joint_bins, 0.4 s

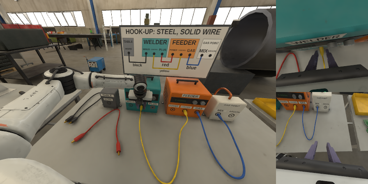R joints 116 99 -93 130 91 -84 22, 390 -399 231, 47 7 -88, 15 -99 0, 40. L joints 91 39 -99 94 70 -75 75, 580 219 80, 34 10 -93, 29 -96 0, 33. Torso joints 360. Base. Head 26 35. Camera 150 38 527, 74 36 -57, 43 -90 0

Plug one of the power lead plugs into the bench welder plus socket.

128 128 128 128 128 128 128 80 146 174 137 187 133 114 116 66 128 128 128 128 128 128
